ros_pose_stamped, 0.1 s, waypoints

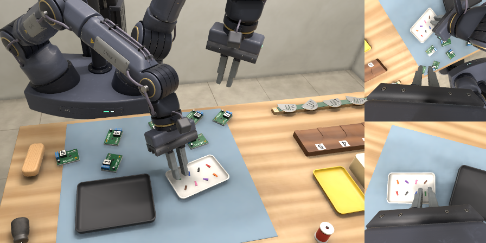R 520 298 32, 36 24 -90, 55 -84 0, 13. L 388 398 211, -1 -9 -100, -36 -93 9, 13. Camera 1014 278 636, -75 3 -67, 1 100 4
right_pose: {position: {x: 0.5202, y: 0.2985, z: 0.0320}, orientation: {x: -0.935, y: -0.279, z: -0.211, w: 0.063}}
right_gripper: {position: 0.0130}
left_pose: {position: {x: 0.3884, y: 0.3981, z: 0.2107}, orientation: {x: 0.982, y: -0.181, z: 0.003, w: 0.047}}
left_gripper: {position: 0.0134}

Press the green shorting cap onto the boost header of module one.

right_pose: {position: {x: 0.5198, y: 0.2982, z: 0.0221}, orientation: {x: -0.935, y: -0.279, z: -0.211, w: 0.063}}
right_gripper: {position: 0.0000}
left_pose: {position: {x: 0.3886, y: 0.3979, z: 0.2108}, orientation: {x: 0.982, y: -0.181, z: 0.003, w: 0.047}}
